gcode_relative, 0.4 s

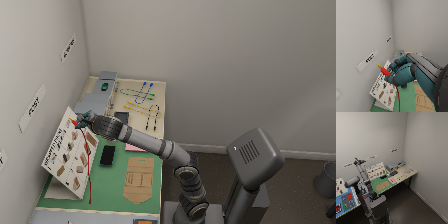R 523 -83 581, 77 -6 -63, -8 -100 -1, 6, tips 13 30 104, 19 50 105, 5 47 105. Base. Camera 237 674 1314, -4 -76 -65, -100 -2 8

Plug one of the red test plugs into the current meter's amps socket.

G91 G1 X-8.8 Y9.2 Z24.6 A-0.6 B-2.6 C1.1 S0.0
